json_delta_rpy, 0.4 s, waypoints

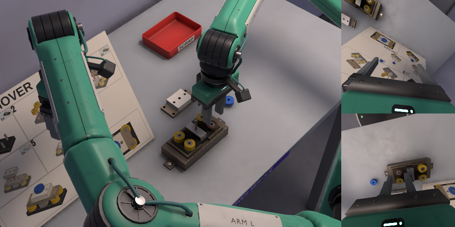R 443 -58 95, 1 0 -100, 34 94 0, 34. L 661 181 251, 0 0 -100, 0 100 0, 110. Camera 172 745 1073, 28 -59 -76, -91 -42 -1

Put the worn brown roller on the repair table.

{"right": {"position": {"x": 0.4, "y": 0.4, "z": -38.3}, "rotation": {"roll": 0.1, "pitch": 0.0, "yaw": -0.2}}, "left": {"position": {"x": 0.1, "y": 0.1, "z": 0.0}, "rotation": {"roll": 0.0, "pitch": -0.1, "yaw": 0.0}}}
